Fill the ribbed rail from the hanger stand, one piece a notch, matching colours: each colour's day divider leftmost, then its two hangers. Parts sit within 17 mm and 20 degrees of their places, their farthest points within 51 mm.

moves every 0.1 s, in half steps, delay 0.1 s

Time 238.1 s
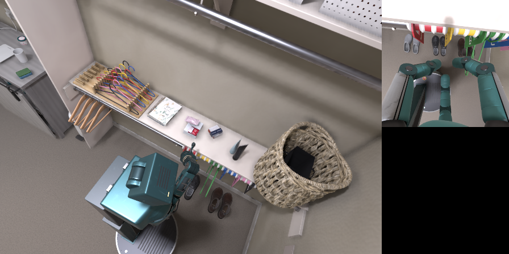C556 R541819399528589536561512422027t500482653i520512652m479512652e505808321

B429501494
B428500495
B425500497
B424500495
B423501494
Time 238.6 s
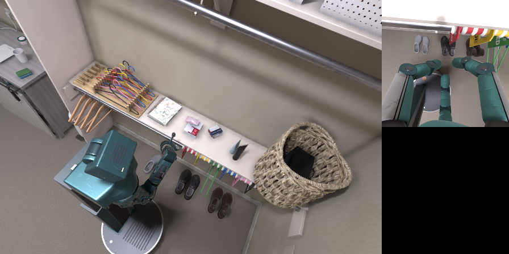C556 R510819415528589535560512421027t500482653i520512652m479512652e472808337

B422501494
B420501495
B420500496
B420500495
B420501494
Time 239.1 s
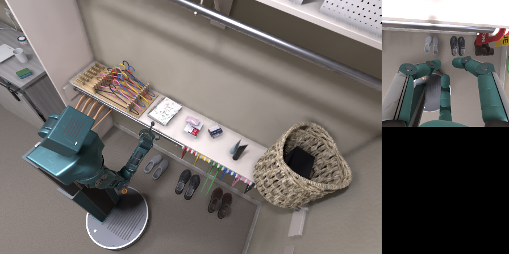C556 R476819433529589535558512420027t500482653i520512652m479512652e437808356

B420501493
B420500495
B420500496
B421500494
B422501493
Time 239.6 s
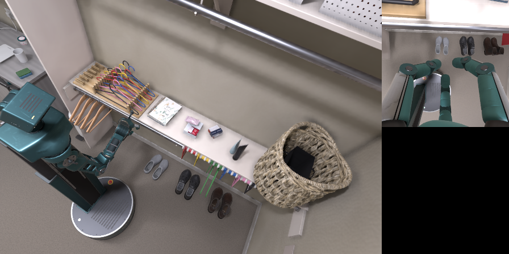C556 R445819450530589534557512419027t500482653i520512652m479512652e401808376

B423501494
B424500495
B425500497
B427500495
B430501494
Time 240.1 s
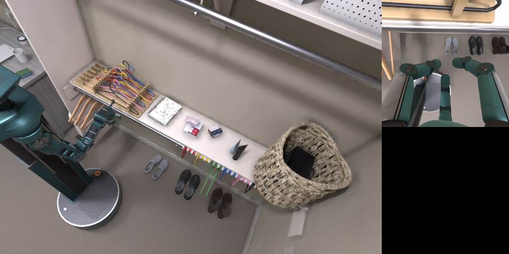C556 R409819470530589533555512417027t500482653i520512652m479512652e367808396

B431501494
B433500496
B435500497
B438500496
B440500495
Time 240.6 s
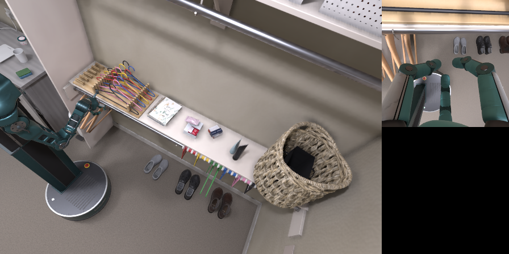C556 R383819486531589533554512417027t500482653i520512652m479512652e337808413

B444500496
B446500495
B450500495
B453500496
B457500497
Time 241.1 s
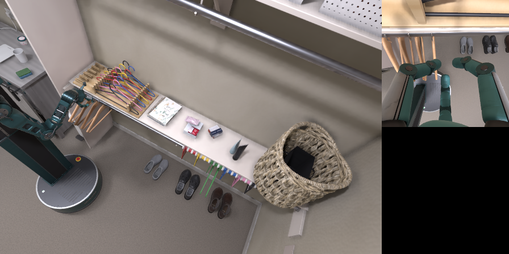C556 R357819502532589532552512416027t500482653i520512652m479512652e313808429

B460500497
B463500497
B467500497
B471500498
B475500498
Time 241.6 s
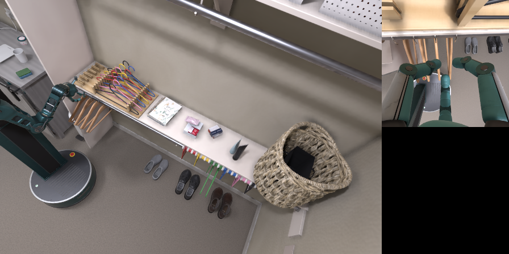C556 R341819512532589532551512415027t500482653i520512652m479512652e296808439

B479500498
B483500499
B486500499
B490500500
hold
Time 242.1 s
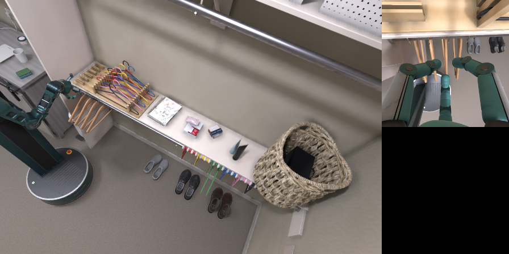C556 R333819518532589532551512415027t500482653i520512652m479512652e287808445

hold
hold
hold
hold
hold
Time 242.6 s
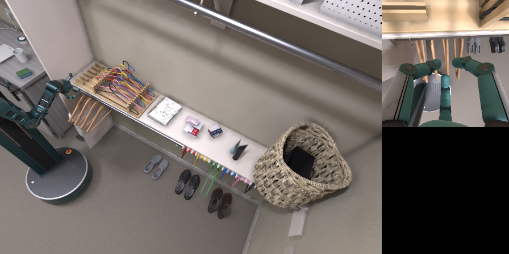C556 R332819518532589532551512415027t500482653i520512652m479512652e286808446

R505488509500506500500
R516476518498512499500
R528458533497522500500
R536444544499530502500
R543436552500534500500
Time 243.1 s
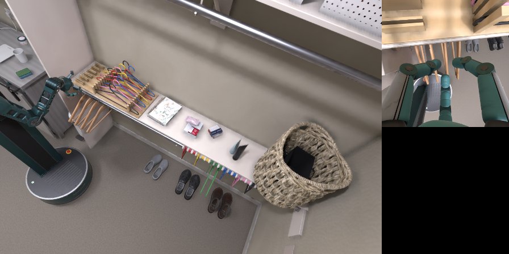C556 R334816521534589529546511412027t500482653i520512652m479512652e289806451

R546438555500536500500
R553440553502538501500
R560444550504538501500
R566448548504538501500
R570452546503538503500
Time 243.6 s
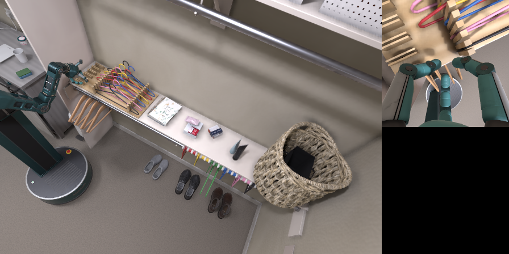C556 R348799535541590516513512402027t500482653i520512652m479512652e299795469

R576454543505538504500
R581458540507536503500
R586460533509536502500
R586464528507536503500
R579476520506532502500
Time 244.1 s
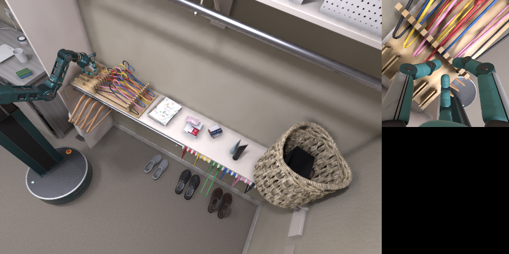C556 R368787546541591506479516404027t500482653i520512652m479512652e310778483

R570490512506526502500
R549510503504516501500
R527524496
R508522493
hold
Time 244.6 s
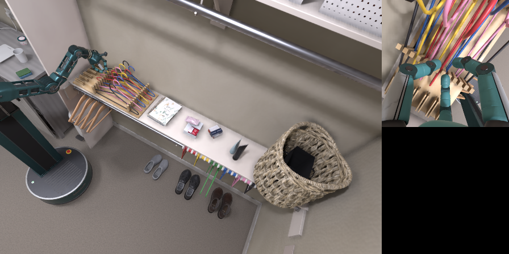C556 R383786549539592502460519410027t500482653i520512652m479512652e317768486

hold
hold
R507516495501500498500
R512532489503500497500
R517548485
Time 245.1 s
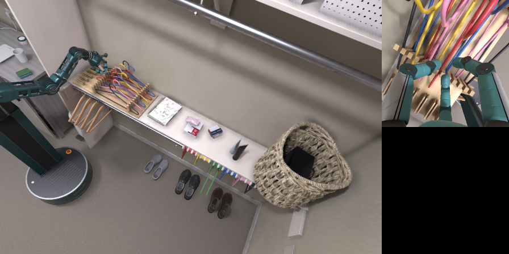C556 R383788548540591502460520410027t500482653i520512652m479512652e316770485

R520554485501500498500
R518550487
R515542491
R511528499
R509518505
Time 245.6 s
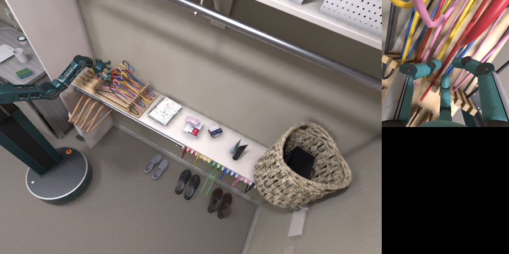C556 R388800545541591503461521411027t500482653i520512652m479512652e316775481

R506506505
R502502501
Rm501500500
hold
Rt500506500
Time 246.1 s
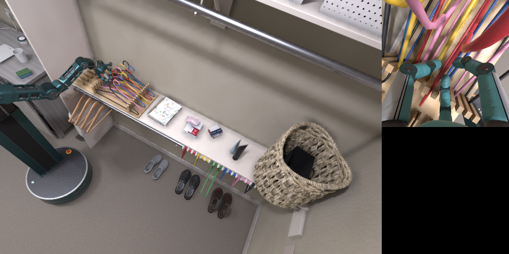C556 R389803545541591503461521410027t500482653i520512653m479512652e317775481

Rt500507500m501499500
Rt500508499
Rt500509498m502499500
hold
Rt500509496
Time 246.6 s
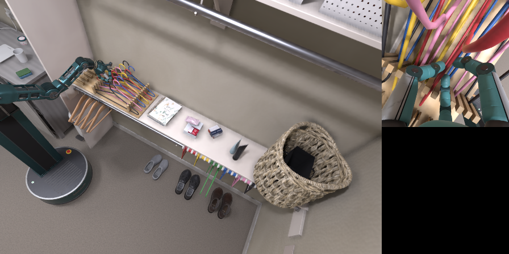C556 R389803545541591503461521410021t500491652i521512653m480512653e317775481

Rt500511495
Rt500513493m502499499
Rt500514492i498499499
Rm502499498
Rt500514491i496498498
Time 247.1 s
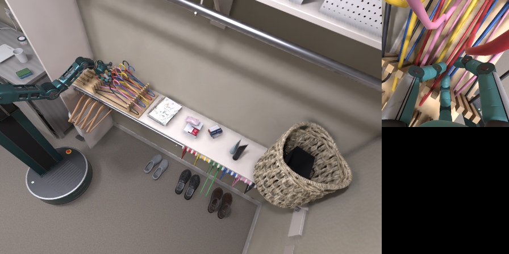C556 R389803545541591503461521410020t500494652i521512653m479512653e317775481

hold
hold
R500484500500500497500
R499468502
R499448502498500496500
R497436500497500495500
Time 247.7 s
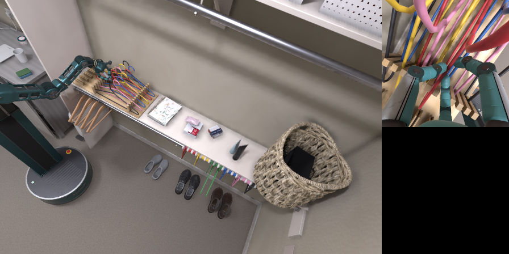C556 R389800546542590503461521410020t500494651i521512652m479512652e317774481

R497428500496500492500m501499501
R497422500496500492500m502499501
R498416499495500493500m503498501
R498408499t500512493m505497500
R498400499497498497500t500508495m507496498
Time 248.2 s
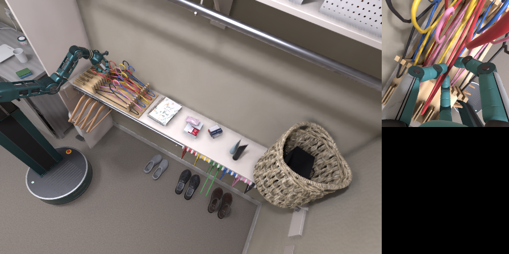C556 R389779546548588500462521410020t500496650i522513652m478513654e318767486

R500396500t500505497m507496497
R499396502498500499500
R497396500
R498400499t500503498i497498499m494503500
R498410499i499498499m494504501
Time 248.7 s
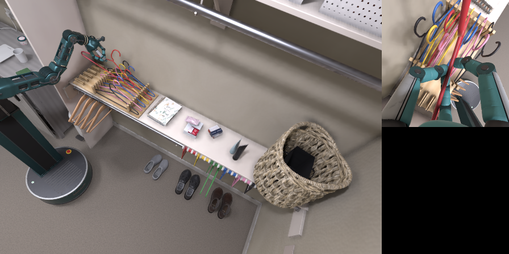C556 R389753546549587499462520410011t500500648i520511652m485509651e322751491

R498432499i500499500
R500454500500500497500i501499500m498501501
R500476500i499499500
R500492500m501500500
hold
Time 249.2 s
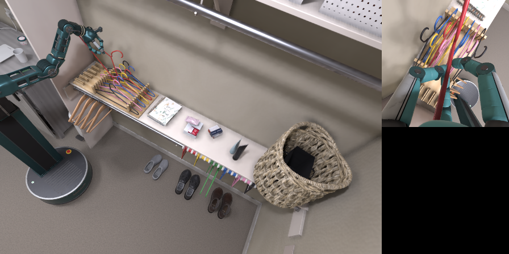C556 R389740546550587499463520409015t500500647i519511652m479512653e324739494

hold
Ri496498501m504498501
hold
Rm505497500
Ri496498500m505497499
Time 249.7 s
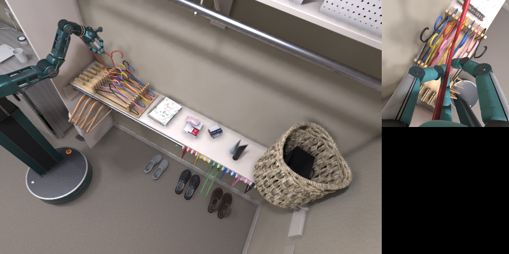C556 R389740546550587499463520409011t500499648i517510653m482510653e324740494

Ri496498500
Rt500502499i495497500
hold
hold
hold
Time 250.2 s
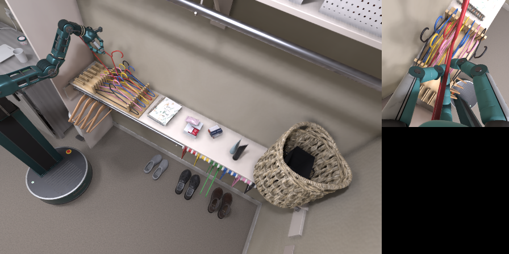C556 R389740546550587499463520409007t500499648i515509654m486508653e324740494

R497484495
R493466489i502501499
R493442487498500496500i504502499
R493428487496500492500
R492416491493500487500i503502499
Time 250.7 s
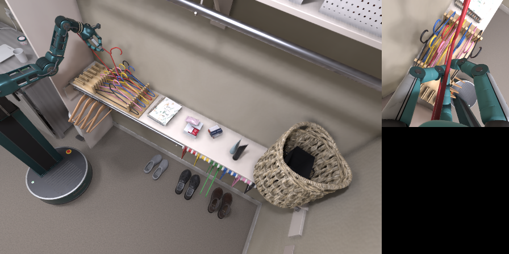C556 R388732544551586498463520409006t500500647i515509653m486508653e324736494

R494416488490500484500i499500499
R502432466489500481500i498499500
R510458439489498481500i497498500
R517492411489496481500i495497500
R519516397489496481500
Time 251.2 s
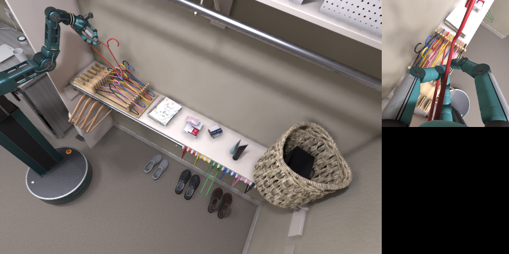C556 R388716537563578493466518408007t500500647i516509653m486508652e323729495

R516538394490496484500i495497499
R509552399492494488500
R503564407493490492500i497498498
R497572411495488493500i499499498
R496578412498486496500
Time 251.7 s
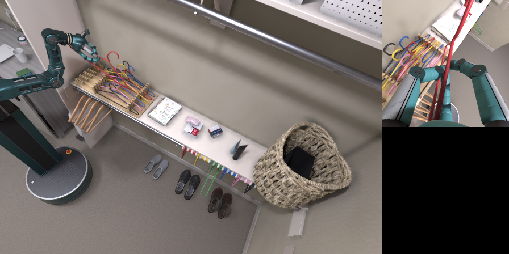C556 R392727509573568493476516404004t500500647i512507653m486508652e330751485

R493580413501484496500i502501500
R489578414501482496500
R485576413500478497500
R478572413501476498500i501501501
R473568412503474500500
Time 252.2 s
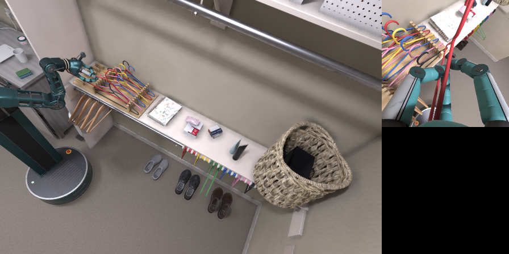C556 R389746487576564505493516402005t500501647i514508652m486508652e331775463

R468560415503474500500
R466550421504474501500
R469536439504478501500
R477522461503486500500i499499500
R487510484502492501500i498499499
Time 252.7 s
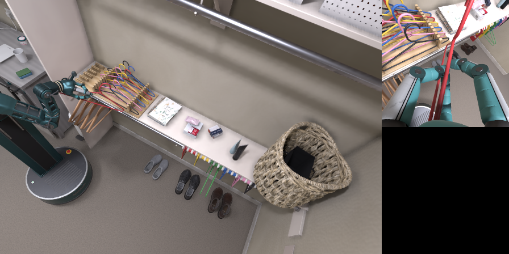C556 R381759469574563524514520403006t500501647i515508653m486508652e326790437

hold
Ri498499498
R503500500
hold
B503500500
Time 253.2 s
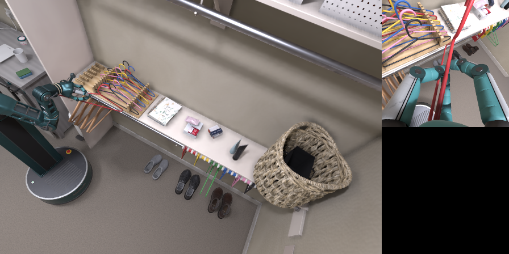C556 R380760468573563526516520403005t500501647i513508652m486508652e325791434

Ri500500501 B507500500
Ri501500501 B513500500
Ri501501502 B519500500
B525500500
B530500500
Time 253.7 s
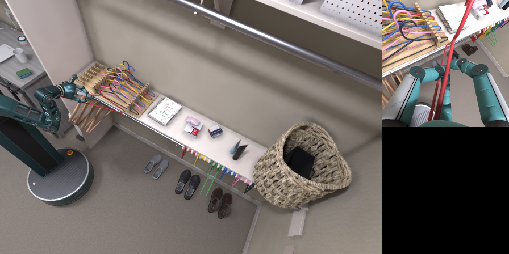C556 R385760465573563525516520403006t500501647i514508653m486508652e329791431

Ri499499499 B535500499
Ri499500498 B540500499
Ri500500499 B545500499
Ri501500499 B549500500
Ri500500499 B554500500
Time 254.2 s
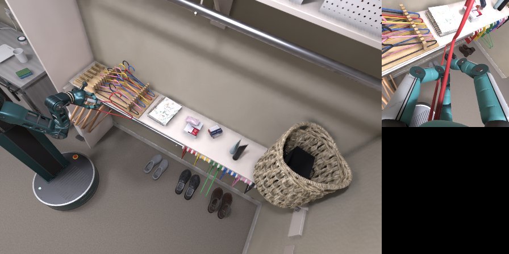C556 R402760453573563525516520403005t500501647i514508652m486508652e344791421

B558500500
Ri499499500 B562500499
B564500499
Ri498499501 B568500499
Ri498499501 B571500499
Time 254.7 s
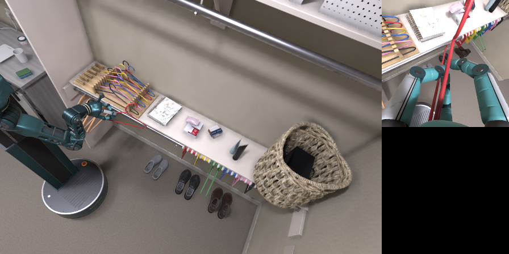C556 R425760437573563525516520403005t500501647i514508652m486508652e369791404

Ri498499501 B573500499
B575500499
Ri499499499 B576500500
Ri501501499 B577500500
Ri504502500 B578500499
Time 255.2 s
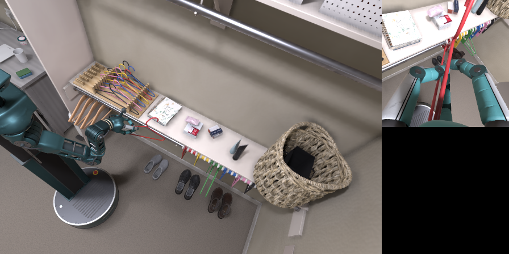C556 R460760413573563525516520403004t500500647i513507653m486508652e401791382

Ri504502500 B578500499
Ri504502499 B579500499
Ri501500499 B578500499
Ri498499500 B577500499
B576500499
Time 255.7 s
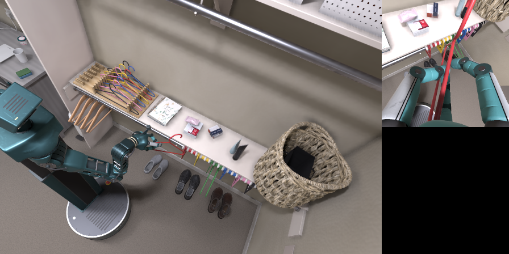C556 R493760390573563525515520403008t500501647i517510652m486508652e434791359

B575500500
Ri497498500 B573500500
Ri496498499 B570500499
Ri495497498 B567500499
Ri495497498 B564500499
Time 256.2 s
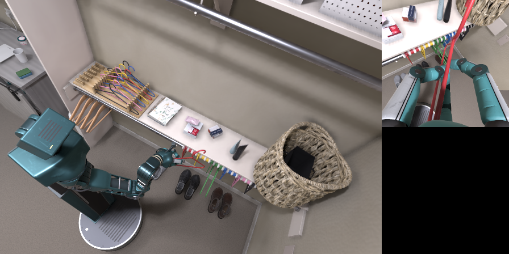C556 R524760369573563525515520403005t500501647i513508653m486508652e466791338

Ri497498498 B560500500
Ri498499498 B556500500
Ri501500500 B552500500
Ri501501500 B548500499
Ri501501501 B544500499
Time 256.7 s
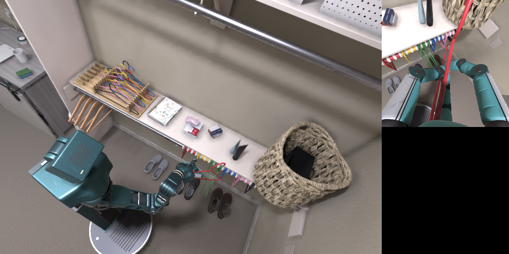C556 R549760352573563525515520403004t500500647i513507652m486508652e491791320

Ri502501501 B538500499
Ri502501501 B533500500
B528500500
B523500500
Ri501500500 B517500500
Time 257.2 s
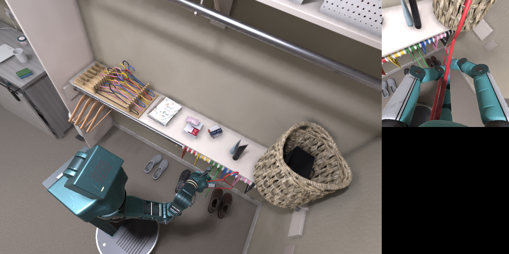C556 R564760341573563525515520403006t500501647i515508653m486508652e507791309

Ri500500499 B511500500
Ri499499498 B506500500
Ri498499498
Ri497498499
hold
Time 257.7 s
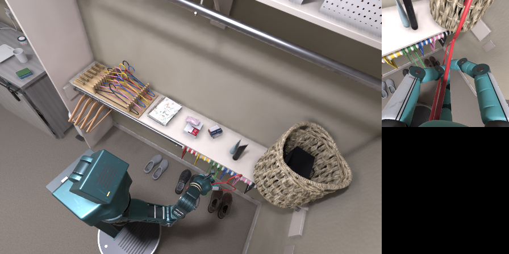C556 R567760339573563525515520403005t500501647i514508652m486508652e511791306

Ri498499501
Ri498499501
Ri499499501
hold
Ri501500500
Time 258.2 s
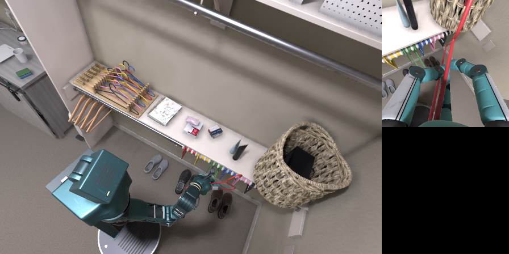C556 R567760339573563525515520403004t500500647i513507653m486508652e511791306

hold
hold
hold
R500504500i501500499
R500514500e500514500
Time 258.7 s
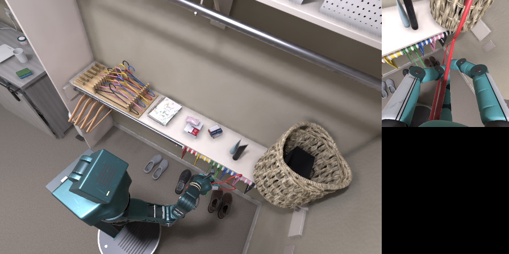C556 R567760339573563525515520403005t500500647i513508653m486508652e511791306

R500524500i502501499e503524500
R500532500e504532501
R500538500e500538500
R500548500e496546499
R498554499i499499501e490552500
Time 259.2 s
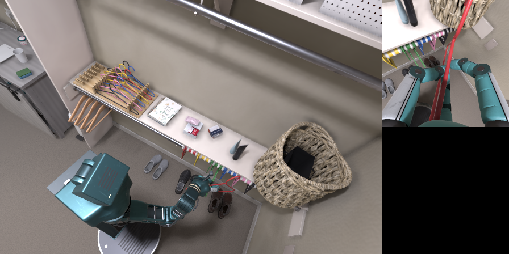C556 R567767339573563525515520403006t500500647i515509652m486508652e511798306

R498550499i497498501e496548499
R500546500i496498500e498546499
R500542500i496497500e502544501
R500544500e500544500
R500544500i498499499e500544500
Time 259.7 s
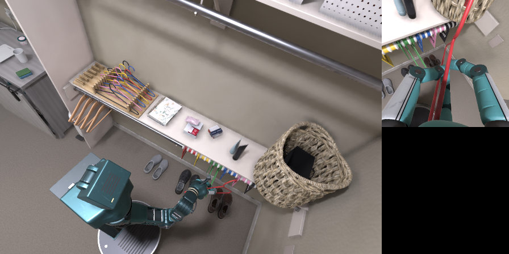C556 R567781339574563525515520403004t500500647i512507653m486508652e509811306

R500546500i500500499e498544499
R498542499i504502500e500542500
R498540499i504502500e503540500
R500542500i504502500e502542501
R500542500i503502499e502544501
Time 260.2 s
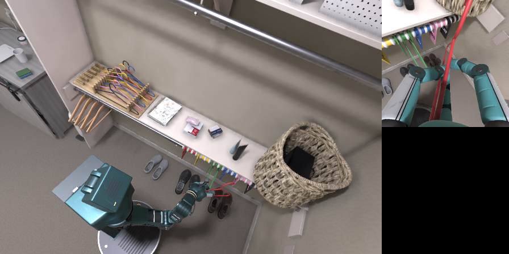C556 R567792339574563525515520403006t500500647i515509653m486508652e509822306

R500544500i500500499e500544500
R500542500i498499500e502542501
R500544500e500544500
R500544500e500544500
R500544500i496498500e500544500
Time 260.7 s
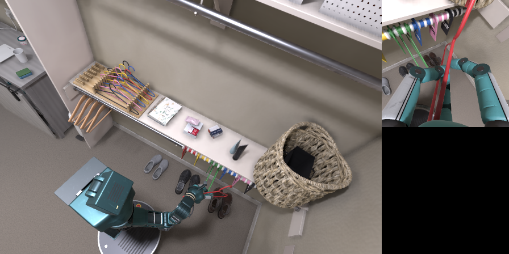C556 R567804339573563525515520403006t500501647i515509653m486508652e509833306

R498542499i495497499e500544500
R498540499i494497499e502542501
R500542500i495497498e500542500
R500542500i497499498e500542500
R499542502i500500499e500542500
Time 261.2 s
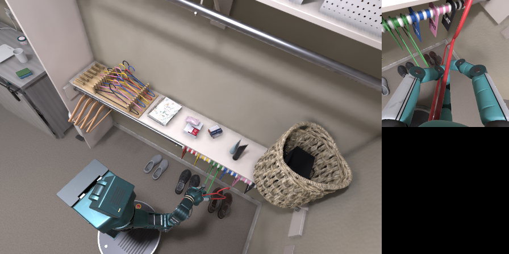C556 R567815339574563525515520403003t500500647i512507653m486508652e509845306

R500542500i502501500e500542500
R500542500e500542500
R500538500i502501500e504540501
R498530499i502501500e512534502
R500520500i502501500e512524502
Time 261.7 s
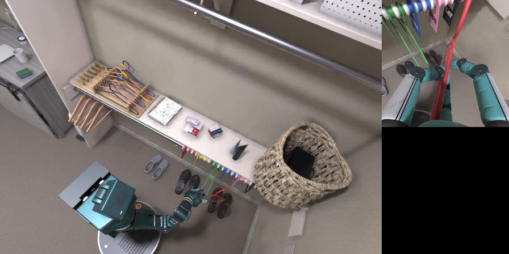C556 R567826339573563525515520403005t500501647i514508652m486508652e510855306

R500510500e506512499
hold
Ri499500500
Ri498499500
Ri497498500
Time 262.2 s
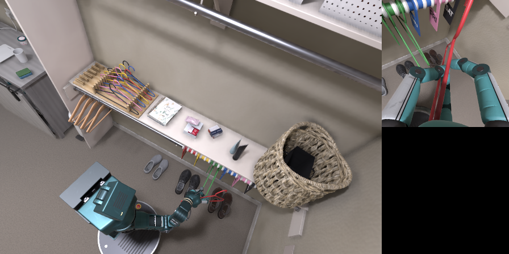C556 R567827339574563525515520403006t500501647i515509653m486508652e511859306

Ri496498500
R498510496500498500500i496498499
R493524489497496500500
R485548480497492500500i499499498
R474570474500486500500i501500499
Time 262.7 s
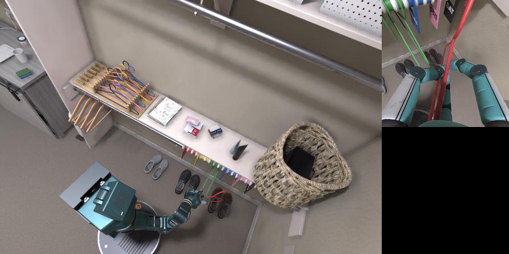C556 R566831338573564525517519403004t500500647i512507653m486508652e509860305

R462588467500484500500
R451592466502482501500i502501500
R440592470502482501500
R433588475503482500500i502501501
R426582484506480499500
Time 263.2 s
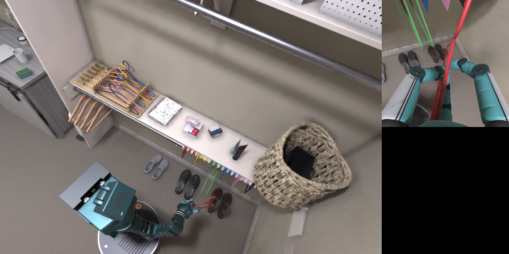C556 R554853330568563536531520407005t500501647i514508652m486508652e486873298

R417574492508480499500
R412560504510478498500i499500501
R408546519513474493500i499499500
R417524533519472489500i498499499
R431504544521472486500
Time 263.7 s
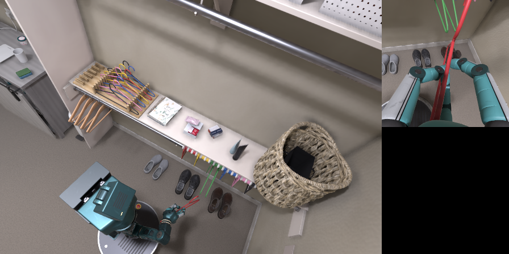C556 R532869331561556556550527418006t500501647i515508653m486508652e456879301

R447488547524474483500i498499498
R457478547525474482500i498499498
R464470545523476480500
R469464545523476480500
R469460542525478479500i499499501
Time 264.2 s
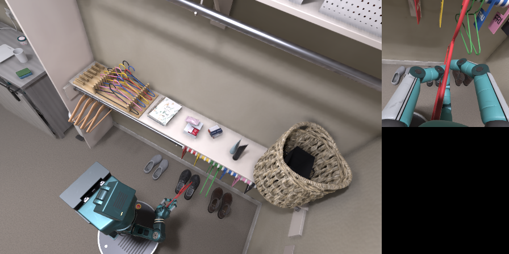C556 R520864343554535576569532436005t500501647i513508652m486508652e444878305

R467458541526478477500i500500502
R467460538525480479500i499500501
R468462533523482480500i500500501
R472466526521484483500
R478474518517488488500
